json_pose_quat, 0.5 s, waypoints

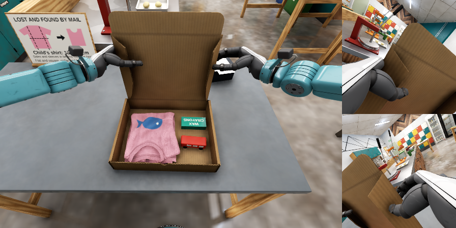R 591 -140 246, 9 96 -26, 100 -9 0, 28, tips 15 26 124, 21 68 125, 4 69 125. L 601 104 247, 12 -96 -26, -99 -12 0, 16, tips 15 -31 125, 21 -62 126, 4 -63 126. Base. Head 0 52. Camera 142 0 559, 62 0 -79, 0 -100 0
{"right": {"position": [0.591, -0.140, 0.246], "rotation": [0.408, -0.586, -0.536, -0.450], "gripper": 0.028, "thumb": [0.015, 0.026, 0.124], "index": [0.021, 0.068, 0.125], "middle": [0.004, 0.069, 0.125]}, "left": {"position": [0.601, 0.104, 0.247], "rotation": [0.404, 0.595, -0.526, 0.454], "gripper": 0.016, "thumb": [0.015, -0.031, 0.125], "index": [0.021, -0.062, 0.126], "middle": [0.004, -0.063, 0.126]}, "base": [0.000, 0.000, 0.000], "head": [0.001, 0.908]}

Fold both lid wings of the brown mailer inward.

{"right": {"position": [0.590, -0.126, 0.246], "rotation": [0.409, -0.586, -0.535, -0.450], "gripper": 0.032, "thumb": [0.016, 0.022, 0.124], "index": [0.021, 0.069, 0.125], "middle": [0.004, 0.070, 0.125]}, "left": {"position": [0.601, 0.103, 0.247], "rotation": [0.405, 0.594, -0.527, 0.453], "gripper": 0.013, "thumb": [0.015, -0.033, 0.125], "index": [0.021, -0.060, 0.126], "middle": [0.004, -0.062, 0.125]}}
